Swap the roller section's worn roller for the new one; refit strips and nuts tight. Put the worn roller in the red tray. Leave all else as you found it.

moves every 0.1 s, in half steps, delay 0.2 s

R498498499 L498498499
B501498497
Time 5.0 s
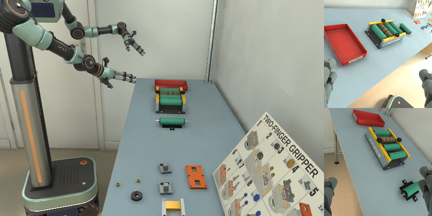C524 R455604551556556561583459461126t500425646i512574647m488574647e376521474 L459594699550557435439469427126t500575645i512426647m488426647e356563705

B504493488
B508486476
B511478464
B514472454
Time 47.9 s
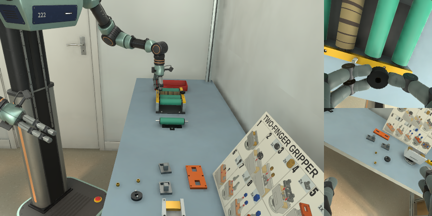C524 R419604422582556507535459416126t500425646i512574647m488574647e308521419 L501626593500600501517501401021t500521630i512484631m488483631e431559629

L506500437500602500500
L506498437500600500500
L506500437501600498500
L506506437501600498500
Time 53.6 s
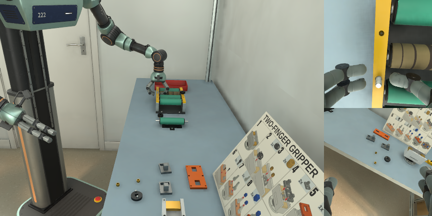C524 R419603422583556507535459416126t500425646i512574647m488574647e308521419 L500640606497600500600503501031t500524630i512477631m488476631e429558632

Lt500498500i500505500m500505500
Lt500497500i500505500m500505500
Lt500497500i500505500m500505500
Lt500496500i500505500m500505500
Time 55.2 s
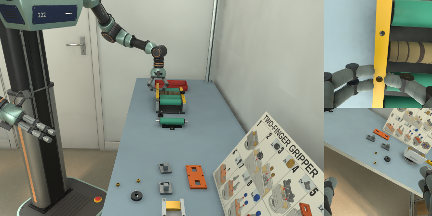C524 R419603422583556507535459416126t500425646i512574647m488574647e308521419 L499632606498600500600502501011t500516629i512488630m488488630e430554636

L425488501
L413504500
R498498501 L411516499
L434540501
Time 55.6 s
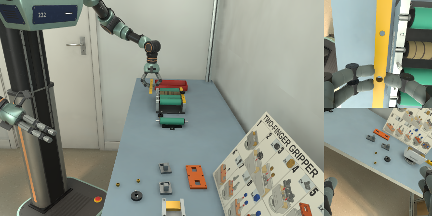C524 R419603422583556507535459416126t500425646i512574647m488574647e308521419 L487627606498600500600502501011t500516629i512488630m488488630e427544646

L460564502
L484582500
L496588499
L500574500
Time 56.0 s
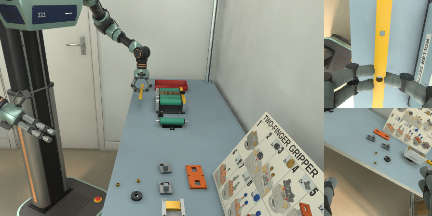C524 R419603423583556507535459416126t500425646i512574647m488574647e308521419 L475638606498600500600502501011t500516629i512488630m488488630e417545648

L498552499
L498532499
L498520499
L499508502500500500500
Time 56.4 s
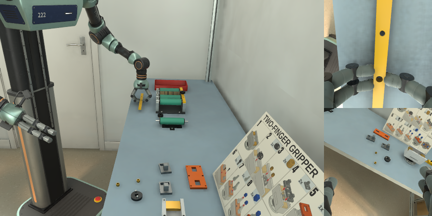C524 R419603422583556507535459416126t500425646i512574647m488574647e308521419 L475652606497600500600503501011t500516629i512488630m488488630e412557636

hold
hold
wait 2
Lt500495498i500505498m500505498
Lt500498499i500502499m500502499
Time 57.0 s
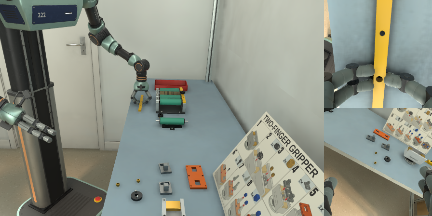C524 R419603423583556507535459416126t500425646i512574647m488574647e308521419 L475654606497600500600503501012t500517629i512488631m488488631e412559634

Lt500501500i500499500m500499500
Lt500502500i500498500m500498500
L499488502t500503500i500497500m500497500
L499474502t500504500i500496500m500496500
L499450502t500510500i500488499m500488499
L500426500t500508500i500489500m500489500
L502410501500498500500
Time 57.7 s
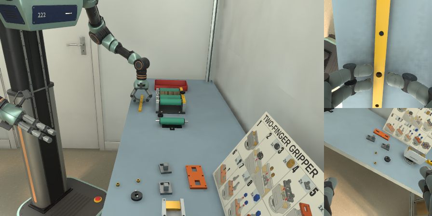C524 R419603422583556507535459416126t500425646i512574647m488574647e308521419 L475650606497600500600503501020t500521629i512484631m488484631e412557636

L508408500500492500500t500501500
L529426501500472500500
L553450502500452500500
L581470500500430500500
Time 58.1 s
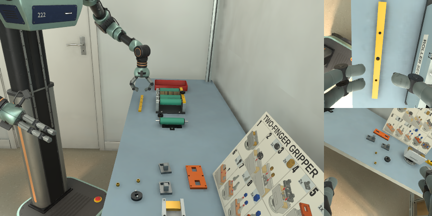C524 R419603423583556507535459416126t500425646i512574647m488574647e308521419 L476632606498600500600502506036t500527629i512474631m488474631e418543649

L601488500502412501500
L608498499502404499500
L612500500502400499500
L609500502501402498500
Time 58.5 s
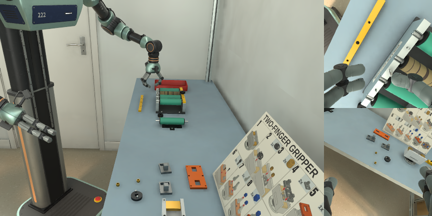C524 R419603423583556507535459416126t500425646i512574647m488574647e308521419 L495627606498600500581502559036t500527629i512474631m488474631e428545645

L609498502501404496500
L609498502503404497500
L603500502503406497500
L584504501502422499500
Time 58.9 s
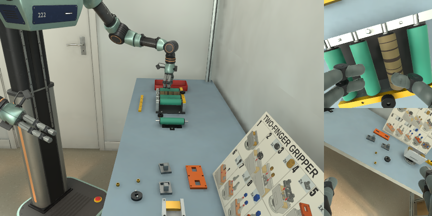C524 R419603423582556507535459416126t500425646i512574647m488574647e308521419 L519627607499600499520501598036t500527629i512474631m488474631e442555629

L564510502502442499500
L536524503501466496500
L512538503501486496500
L501536502
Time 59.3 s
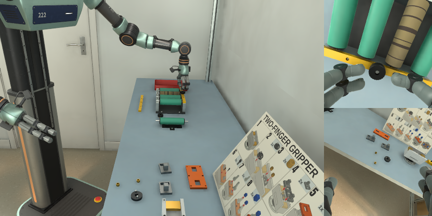C524 R419604422582556507535459416126t500425646i512574647m488574647e308521419 L537629606499600499468500595036t500527629i512474631m488474631e458554612

L498526501
L498510501
hold
hold
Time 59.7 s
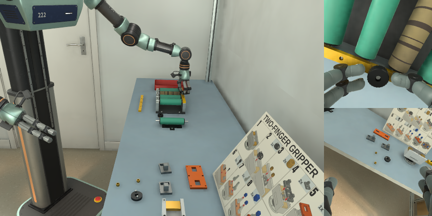C524 R419604423583556507535459416126t500425646i512574647m488574647e308521419 L537636607500600500465500594036t500527629i512474631m488474631e461553608

L498498501500498500500t500494500i500504500m500504500
L499500502500496500500t500493500i500505500m500505500
L500498500500494500500i500505500m500505500
L498498499500494500500i500505500m500505500
L498498499500494500500t500503500i500505500m500505500
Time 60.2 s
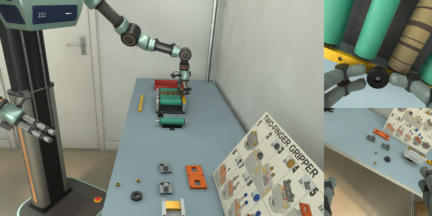C524 R419604423583556507535459416126t500425646i512574647m488574647e308521419 L537636607500600500464500593029t500523629i512477631m488477631e461553607

L498498499500496500500i500505500m500505500
L498498499500496500500i500500499m500505500
L498498501500488500500t500497499i500502499m500502499
L498498501500452500500t500491496i500506497m500505497
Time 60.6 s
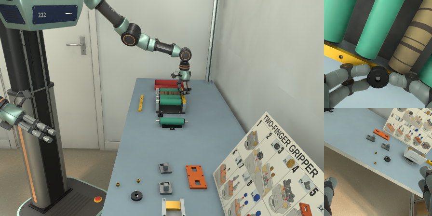C524 R419604423583556507535459416126t500425646i512574647m488574647e308521419 L537636607500600500460500592025t500524630i512482631m488482631e461553607

L497498503500414500500t500487494i500509496m500509495
L498498501500396500500t500489495m500508495
L498498501500394500500t500489495i500509496m500510495
L498496499500392500500t500490496m500509496
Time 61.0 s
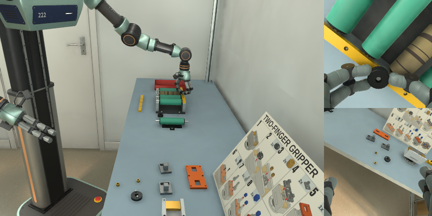C524 R419604423583556507535459416126t500425646i512574647m488574647e308521419 L537636607500600500431500572021t500522629i512483630m488483630e461553607

L498496499500396500500t500489495i500510496m500510496
L498496499500394500500t500487494i500511495m500511495
L498496499500390500500t500487493m500512494
L498498499501392498500i500511494
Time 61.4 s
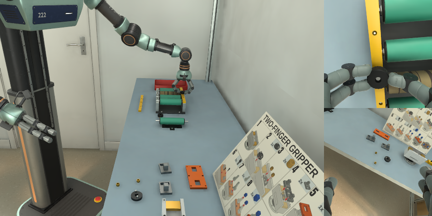C524 R419604423583556507535459416126t500425646i512574647m488574647e308521419 L537636607500600500400500502020t500521629i512484630m488484630e462553607

L498498499501394498500t500487493
L498496499498394499500
L500496500498394499500
L500496500500392500500
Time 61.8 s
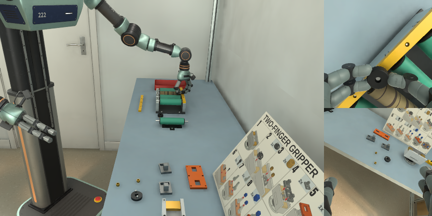C524 R419604423583556507535459416126t500425646i512574647m488574647e308521419 L537636607500600501430501429020t500521629i512484630m488484630e461553607

L500496500500392500500
L500496500500392500500
L500496500500394500500
L500496500500392500500
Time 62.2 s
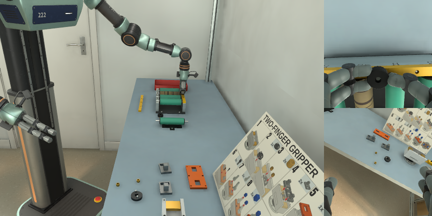C524 R419604423583556507535459416126t500425646i512574647m488574647e308521419 L537636607500600500503500400020t500521629i512484630m488484630e461553607

L500496500500394500500
L500496500500392500500
L500496500500402500500
L500496500500438500500
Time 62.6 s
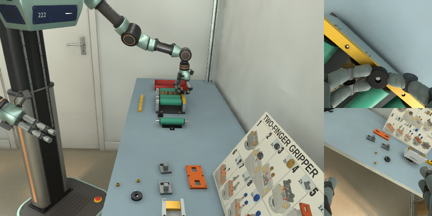C524 R419604423583556507535459416126t500425646i512574647m488574647e308521419 L537636607500600500574500433020t500521629i512484630m488484630e461553607

L499496502501478498500
hold
hold
L499496502500504500500t500490495i500509495m500509496
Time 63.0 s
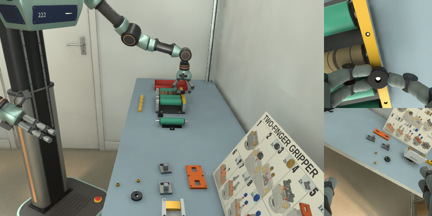C524 R419604423583556507535459416126t500425646i512574647m488574647e308521419 L537636607500600500597500474020t500521629i512484630m488484630e461553607

Lt500497499i500503499m500503499
L500496500500506500500t500501500i500499500m500499500
L500498500500514500500t500502500i500498500m500498500
L498498499500550500500t500503500i500497500m500497500
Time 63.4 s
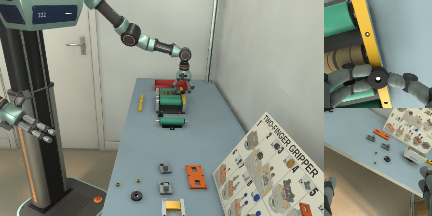C524 R419604422583556507535459416126t500425646i512574647m488574647e308521419 L537636607501600500596499473021t500521629i512483630m488483631e461553607

L498498501500588500500t500504500i500497500m500497500
L498500501500608500500t500503500i500495500m500495500
L498500501500610500500t500501500
L498498501500612500500
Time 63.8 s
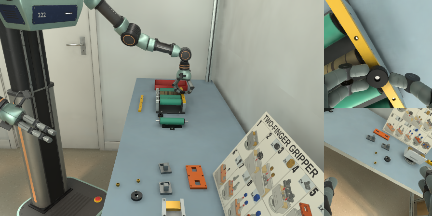C524 R419604422583556507535459416126t500425646i512574647m488574647e308521419 L537635607501600500580499440027t500524629i512479631m488480631e461553607

L498498501500610500500i500499500
L498498501500610500500
L498498499501612498500
L498498499501610498500
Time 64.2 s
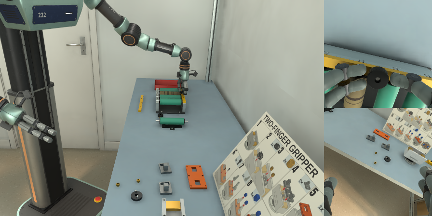C524 R419604423583556507535459416126t500425646i512574647m488574647e308521419 L537636607500600500510500401032t500525629i512476631m488476631e461553607

L498498501500612500500
L498498501502612501500
L498498501500612500500
L498498501500612500500
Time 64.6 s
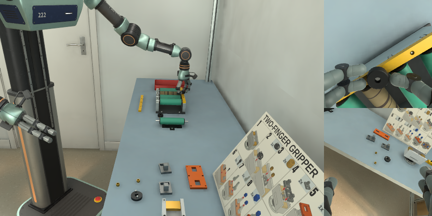C524 R419604423583556507535459416126t500425646i512574647m488574647e308521419 L537636607500600500433500425032t500525629i512476631m488476631e461553607

L499498502500612500500
L499498502500612500500
L498498499500612500500
L498498499500610500500
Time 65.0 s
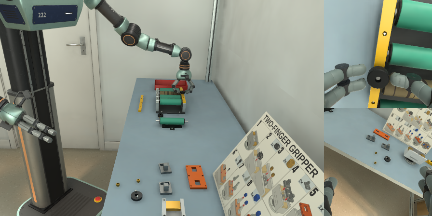C524 R419604423583556507535459416126t500425646i512574647m488574647e308521419 L537636607500600500400500499032t500525629i512476631m488476631e461553607

L498498501500612500500
L498498501501610498500
L498498501501612498500
L498498501500612500500
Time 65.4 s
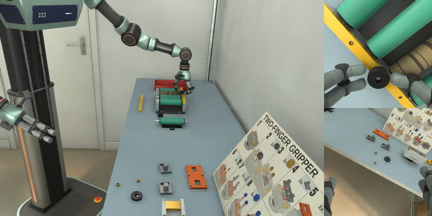C524 R419604423583556507535459416126t500425646i512574647m488574647e308521419 L537635607500600500432500573032t500525629i512476631m488476631e462553607

L499498502500612500500
L500498500500610500500
L498498499500610500500
L498498499500610500500
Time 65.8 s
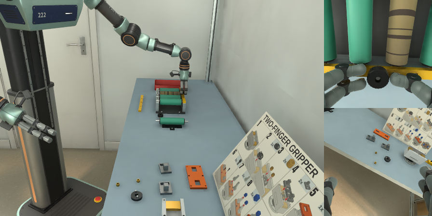C524 R419604423583556507535459416126t500425646i512574647m488574647e308521419 L537636607500600500509500600032t500525629i512476631m488476631e461553607

L498498501500612500500
L498498501501612498500
L498498501501604498500
L498498501500564500500
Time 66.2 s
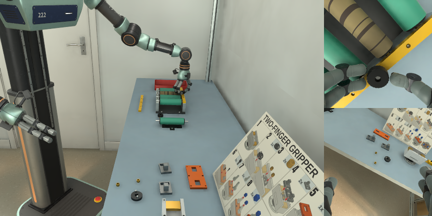C524 R419604422583556507535459416126t500425646i512574647m488574647e308521419 L537635607500600500579500561032t500525629i512476631m488476631e462553607

L499498502500524500500
hold
L498498499
hold
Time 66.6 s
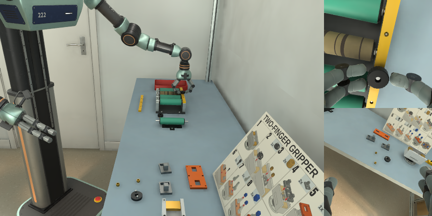C524 R419604423583556507535459416126t500425646i512574647m488574647e308521419 L537635607500600500599500515032t500525629i512476631m488476631e461553607

hold
L498500501500496500500t500495500i500504500m500505500
L498500501500494500500i500505500
L498498499500494500500t500495500i500505500m500505500
